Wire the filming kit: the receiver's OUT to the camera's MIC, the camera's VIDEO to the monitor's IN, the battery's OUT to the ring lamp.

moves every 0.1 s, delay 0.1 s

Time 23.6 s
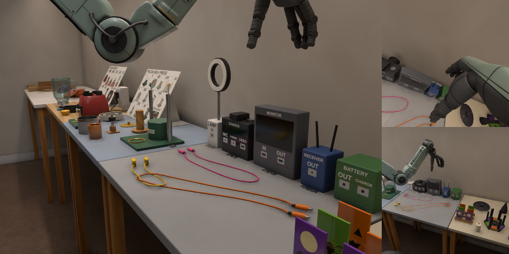C512 R548494450500600500594500534115t519487648i527625649m505626650r484626645e456492442

hold
Rm500498500
Ri497500500m500477498r500488501
Ri495500500m501448482r500451492
Ri494500499m502437455r502431465
Ri495500499m502456451r503443438
Rm502483467r504475447
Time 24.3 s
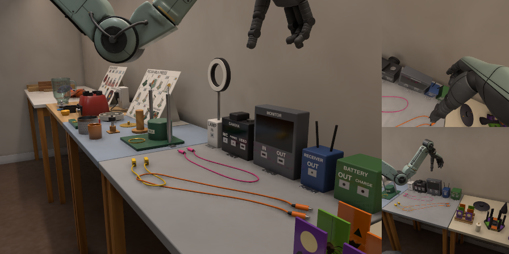C512 R548494450500600500594500534085t519487647i521622650m506561616r484561621e456492442

Rm501496487
Rm500499493r500500492
Rm500500494
Rm500500496 B499500497
B495500488
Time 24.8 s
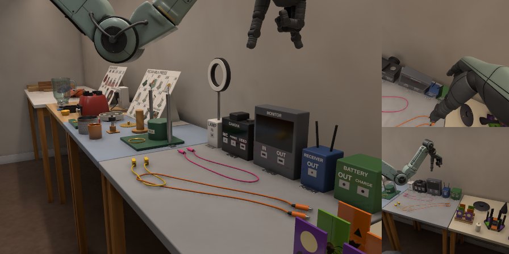C512 R548494450500600500594500534080t520487647i520620650m508553590r487548580e455492442

B491500476
R498499498 B486500464
R498498497 B483501455
R499499497 B480501447
B478501443
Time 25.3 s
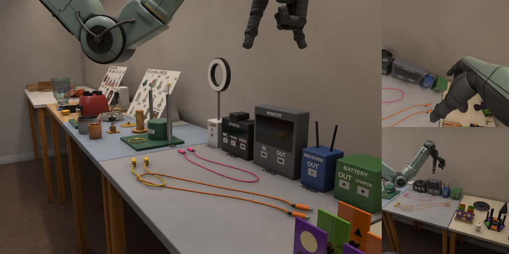C512 R539494422500600500598500519080t520487647i520620650m508553590r487548580e447492427

B476501441
B477501440
B478501442
B479501447
B482501454
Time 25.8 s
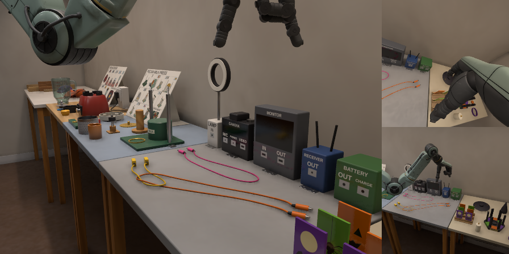C512 R521494385500600500600500499080t520487647i520620650m508553590r487548580e430492407

B486501463
R501500502 B489500473
B494500485
R502501503 B498500493
R502501502 B500500491
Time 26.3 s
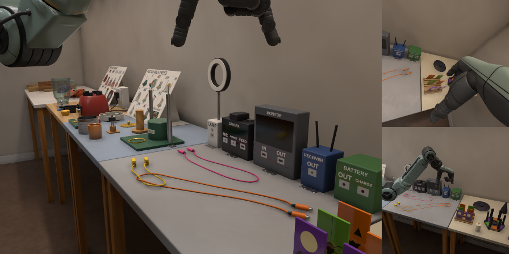C512 R508494367500600500599500489080t520487647i520620650m508553590r487548580e422492401

B500500481
R499500498 B500500469
R498499497 B500500458
B500500450
R499500499 B500500444
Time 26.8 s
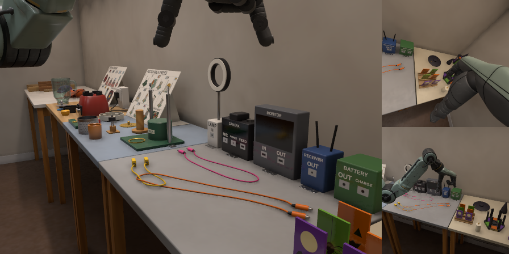C512 R499494350500600500598500478080t520487647i520620650m508553590r487548580e416492391

B500500441
B500500440
B500500441
B500500444
B500500451
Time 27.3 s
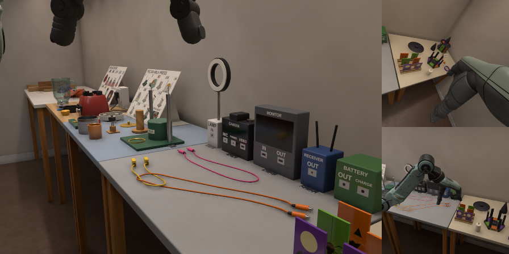C512 R475494317500600500590500457080t520487647i520620650m508553590r487548580e404492376

B500500459
B500500469
R501500501 B500500480
R501500501 B500500492
R502500502 B506500498
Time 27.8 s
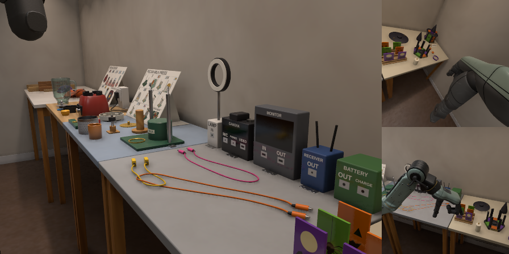C512 R459494302500600500584500446080t520487647i520620650m508553590r487548580e397492370

B518500500
B532500501
B542500501
B549500501
B552500500
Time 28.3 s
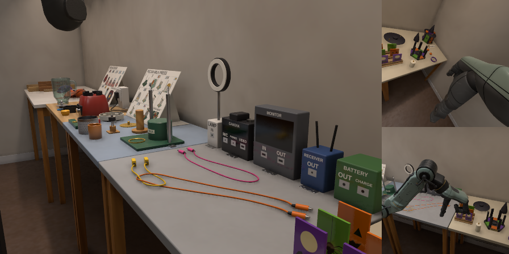C512 R473494294500600500584500446080t520487647i520620650m508553590r487548580e412492361

B550500500
B543500500
B534500500
B522500500
B510500501
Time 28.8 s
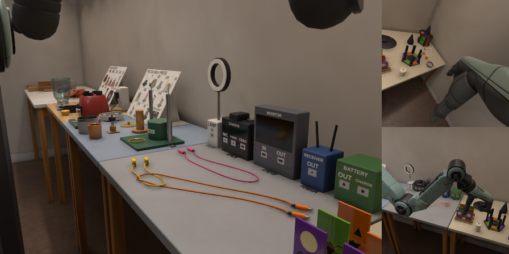C512 R493494281500600500584500446080t520487647i520620650m508553590r487548580e430492349

B501500507
R497497502 B499500518
B499500531
R503501501 B500500542
B500500550
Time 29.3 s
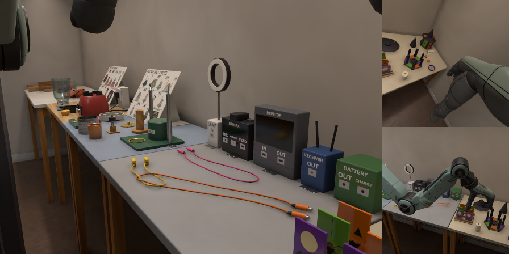C512 R504494292500600500588500453080t520487647i520620650m508553590r487548580e436492354

R502500501 B501500556
B500500558
B500500558
B500500554
B500500547
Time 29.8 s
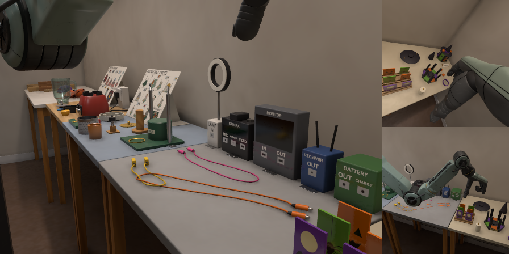C512 R527494319500600500596500472080t520487647i520620650m508553590r487548580e449492368

B500500538
R499500499 B500500527
B500500515
R498500498
R499500498
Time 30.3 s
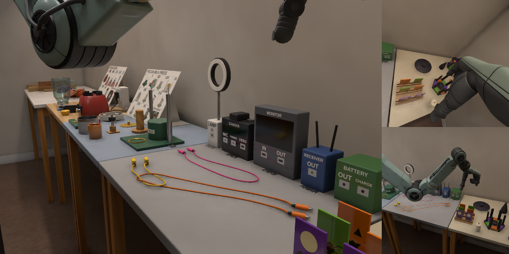C512 R537494336500600500598500482080t520487647i520620650m508553590r487548580e453492374

hold
hold
hold
hold
R500503500e500504500
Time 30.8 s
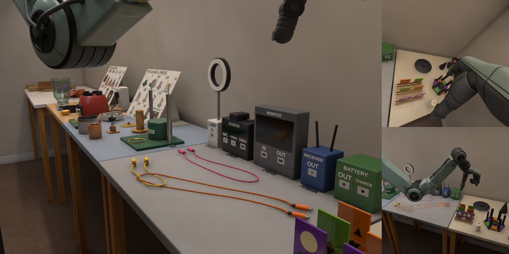C512 R537494335500600500598500482080t520487647i520620650m508553590r487548580e453492374

R500510500e500510500
R500517500e500516500
R500522500e499520501
R500525500e498522501
R500524500e499522501
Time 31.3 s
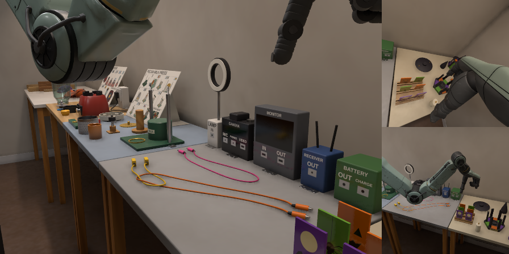C512 R536502335500600500598500482080t520487647i520620650m508553590r487548580e452501374

R500520500e500521500
R500519500e500520500
R500519500e500520500
R500520500e500520500
R500519500e500520500
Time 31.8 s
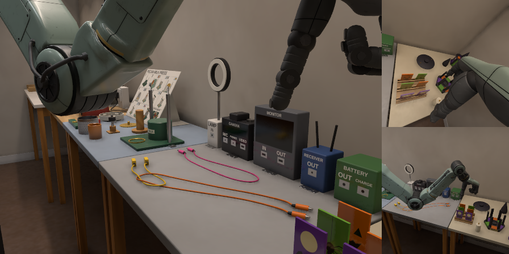C512 R536515335500600500598500482080t520487647i520620650m508553590r487548580e452512374

R500519500e500520500
R500520500e500520500
R500519500e500520500
R500519500e500520500
R500516500e501519499
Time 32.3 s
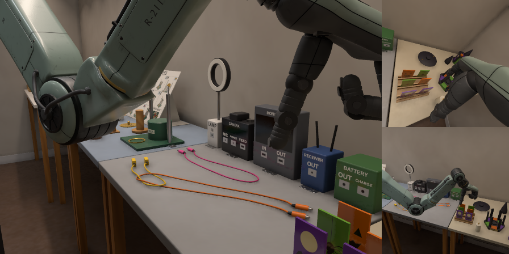C512 R537525335500600500598500482080t520487647i520620650m508553590r487548580e452523374

R500511500e502514499
Re502506499
hold
hold
hold
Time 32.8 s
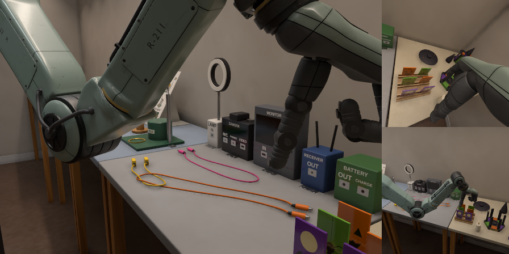C512 R537529335500600500598500482080t520487647i520620650m508553590r487548580e453527374

hold
R498502507500499500500t500502501i500499500
R497504515500498500500t500505501i500496500
R495507526501497500500t500508501i500494499
R493509536501496500500t500510501i500495499
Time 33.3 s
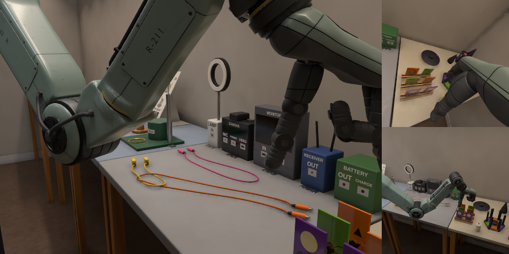C512 R535531344500600501599500485070t519493649i520611651m508553590r487548580e451530377

R491512545501495500500t500509500i500496498
R489513551502494500500t500506499i500495499
R489514554502493500500t500506499i500493500
R489514554502493500500t500508500i500491495
R489514553503494501500t500509499i500490489
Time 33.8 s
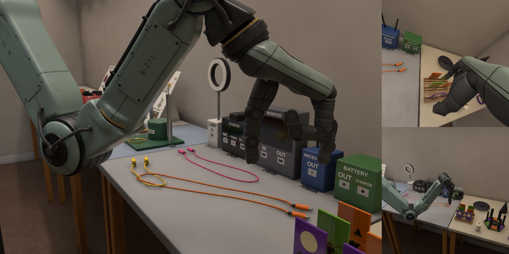C512 R530537369501600502600499496053t520505649i520601649m508553590r487548580e443539391

R489514554503494501500t500509494i501491485
R489514554502493500500t501510486i502492486
R489514553502493500500t502510482i502491492
R489513553502494500500t502509487i502491497
R489514554503494501500t501509493i501490499
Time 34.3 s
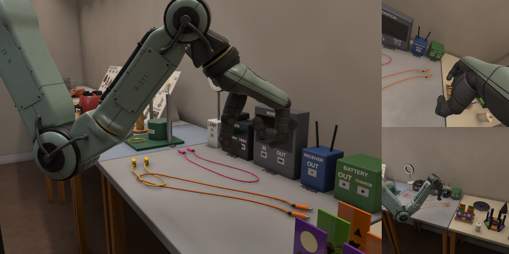C512 R524545399500600505600500508027t522522631i522585631m508553590r487548580e433546404

R489514554503493501500t500509498i501495500
R489514553502493500500t500508499i501495500
R489513553502494500500
R489513554502494500500i500497500
R490514553502493500500
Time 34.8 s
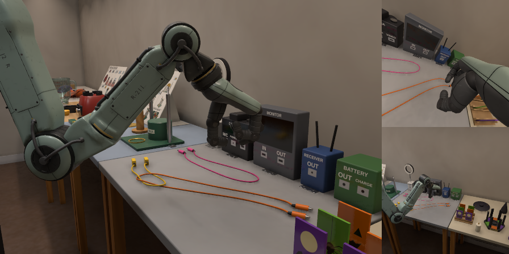C512 R518553429498600508598500520013t522533629i524577631m508553590r487548580e423550414

R489514554503493501500t500501500
R489514553503494501500t500503500
R489513553502494500500t500501500i500497499
R489514554502493500500t500507498i501492497m500500497r500501497
R489514554503493500500t500502500i500501500m500500501r500501500
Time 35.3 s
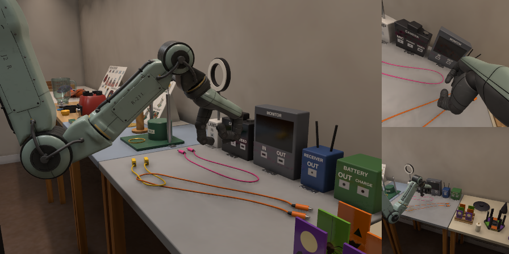C512 R512560459496599511595500532007t522536628i524573630m508553589r487548579e418551419

R490514553503494501500m500500501r500500501
R490513553502494501500t500498501i499504501
R490513554502494500500
R489513554503493500500
R489513553503493501500
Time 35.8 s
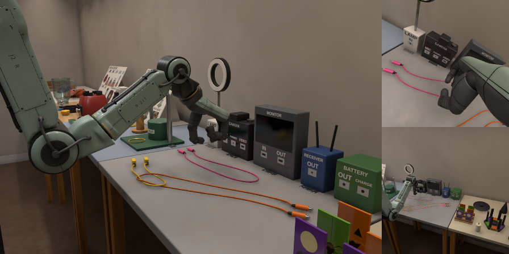C512 R505569492493599513589500545009t522537629i524576630m508552590r487548580e418550426

R490513553502494501500
R490514554502494500500
R490514553503494500500
R491513546502495501500
R493511539502495501500
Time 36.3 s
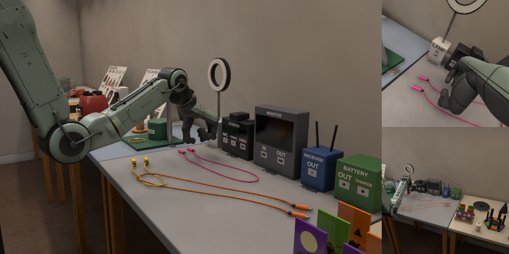C512 R500576518490598514585501553009t522537629i524576630m508552590r487548580e422547435

R496509528502496500500
R498506517
R499503508
R501500502501500500500
R501499499
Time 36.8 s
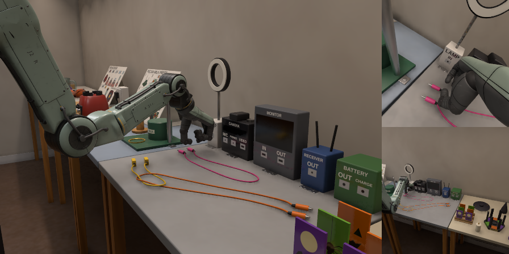C512 R498578527489598516582500557009t522537629i524576630m508552590r487548580e423546439

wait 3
R500500500
hold
hold
R499504503498499502500
R498508506497498504500
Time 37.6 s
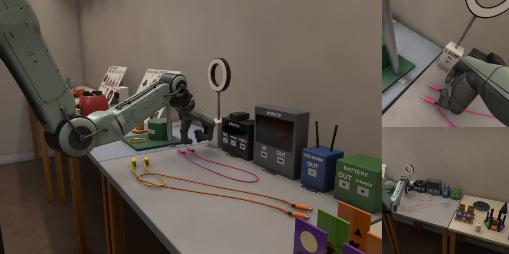C512 R498579527488598515582502557009t522537629i524576630m508552590r487548580e424546439

R498513508496497505500
R498516509496497505500
R500514508498498503500
R502510505500499500500
R504506504504500495500
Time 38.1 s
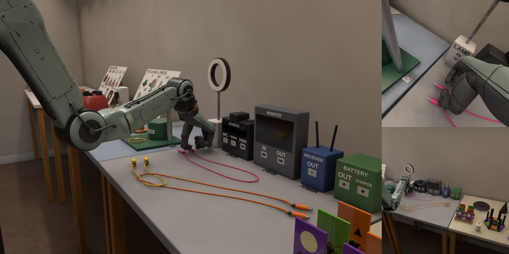C512 R498586531481598509579510560009t522536629i524576630m508552590r487548580e427544444

R506503504506500492500
R504502503504500495500
R502502502502500498500
R501502501
hold
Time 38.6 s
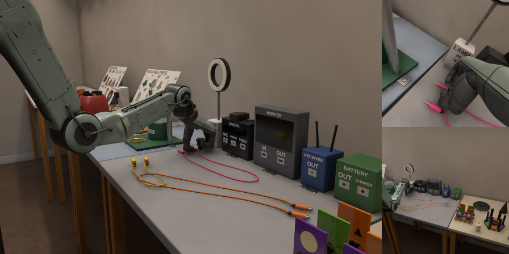C512 R500587533489598515580500560009t522536628i524576630m508552590r487548580e425545442

Rt500502500i500499500
Rt500505500i501495500
hold
Ri500496500
hold
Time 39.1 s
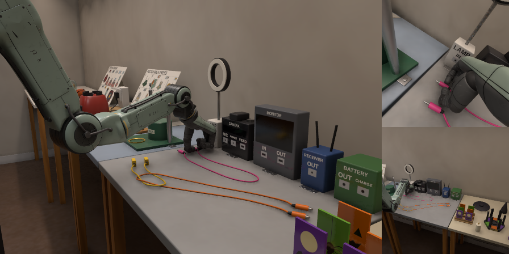C512 R500588533489598515580500560001t522541628i524571630m508552590r487548580e425545442

Rt500497500i499500500
Rt500500499i500498499m500500499r500500499
Rt500502499i501496499m500499496r500500496
Rt500502499i500497499
Rt500502500m500500496r500500496
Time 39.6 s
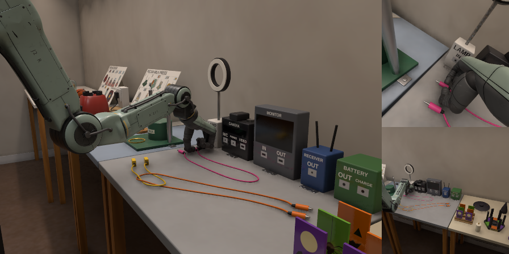C512 R500588533489598515580500560000t522541628i525569630m508552586r487548576e425545442

Rt500502500i500498500m500500496r500500497
Rm500500496r500500497
Rt500503499i500497499m500500496r500501497
Rr500501497
Rt501504499i501497499m500501498
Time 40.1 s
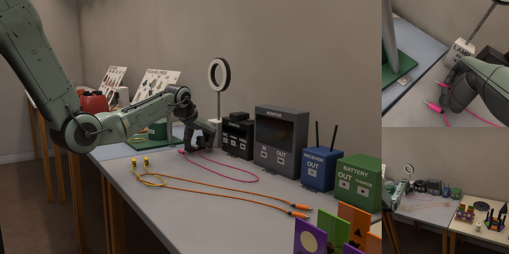C512 R500588533489598515580500560000t522542628i525568630m508552580r487549571e425545442

Rt501505498i501495498r500501499
R500499500t502512495i502489495
R500497500t502518490i503483489
R500494500t503521488i504481488m500501498r500501499
R500491500t503522488i504480487r499501498
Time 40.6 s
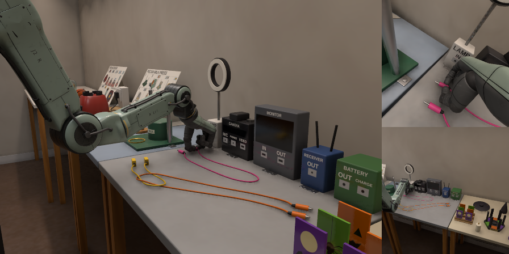C512 R500586533489598515580500560000t522544628i525567630m508554578r487551570e425545442

R500487499i504479487m500501498
R500485498499501500500t504522487i505479486m500500498r500501498
R501485497498508502500i505478485
R500487496497515504500t504523486i505478484
R500489494496523506500t504524485i505477483
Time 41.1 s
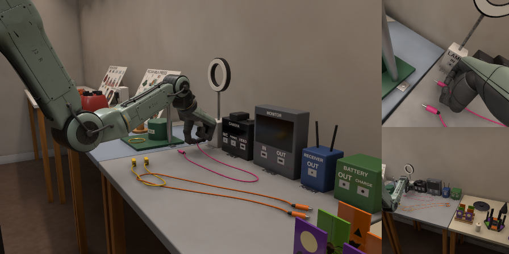C512 R500579531488598514586504551000t522544628i525567631m508554576r486552567e426544443

R500490492495528508500t505525484i506476482
R500491492496528508500t504525484
R500492491497527508500
R500494491498526509500
R500497490498525509500
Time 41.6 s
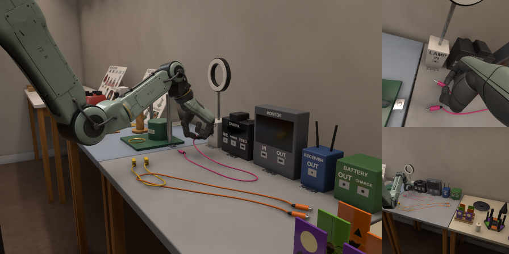C512 R499574527480596518598520501000t522544628i525567631m508554576r486552567e428541450

R500500489499525508500
R500501489500525508500
R501502489501526508500
R501503489502526508500
R500503488503525508500
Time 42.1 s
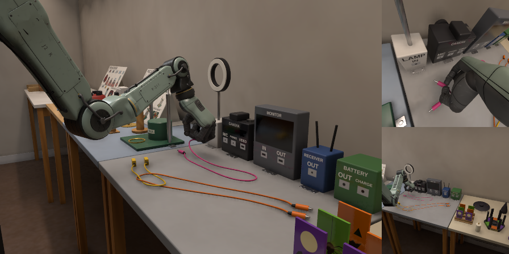C512 R499575521477593530583535456000t522544628i525567631m508554576r486552567e431539452

R500503488504525507500
R500503489505525507500
R500503489505525506500
R499503490505522505500
R499503492504518504500
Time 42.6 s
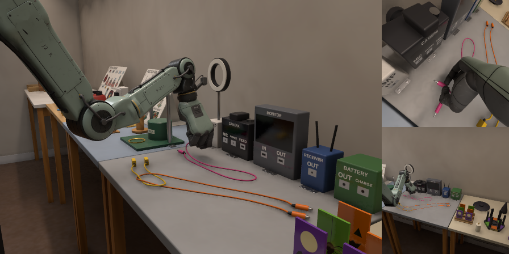C512 R500577516486586550547550427000t522544628i525567631m508554576r486552567e432540450

R500502494503513503500
R500501497502509502500
hold
R500500499
hold
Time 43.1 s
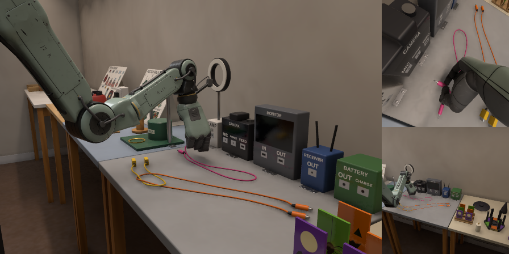C512 R500577514490584553537553424000t522544628i525567631m508554576r486552567e432540448

hold
R500500500
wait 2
R504500503
R510500506
R517500510501500500500
R523500513501499500500
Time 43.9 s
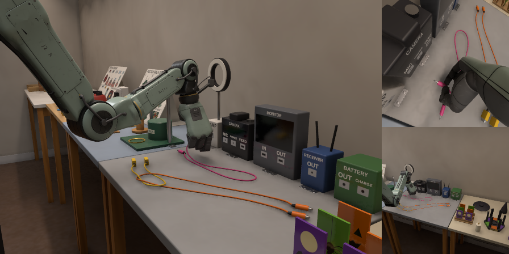C512 R504577517490584553538553424000t522544628i525567631m508554576r486552567e435538451

R525500514
R523500513
R518500510
R514499508
R510499506
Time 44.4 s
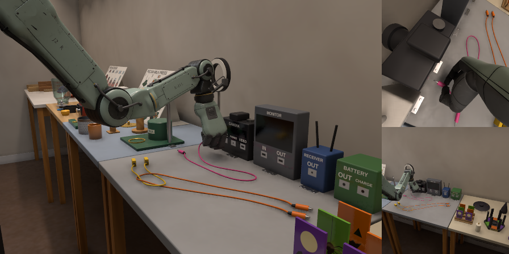C512 R515577523489584553538553424000t522544628i525567631m508554576r486552567e444530457

R507499504
R505500502
R504499502
R503498501501499499500
hold
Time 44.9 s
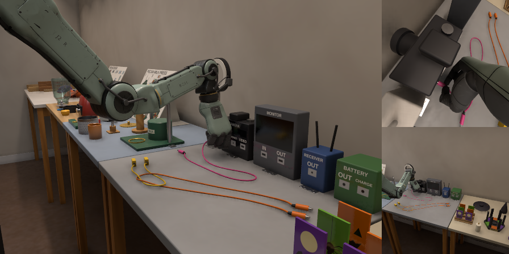C512 R517577524489584553539553425000t522544628i525567631m508554576r486552567e446529458

R502499501
hold
hold
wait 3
R505499503
R508498505
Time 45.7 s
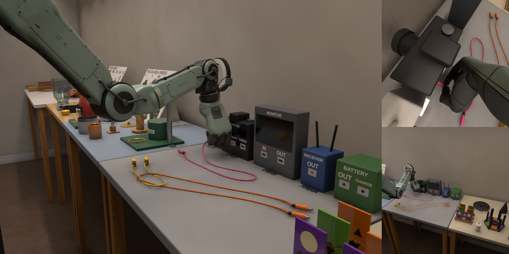C512 R518578525489584554539553425000t522545628i525567631m508554576r486552567e446529458

R509498506
R510497507
R511497508
R512497509
R510497507
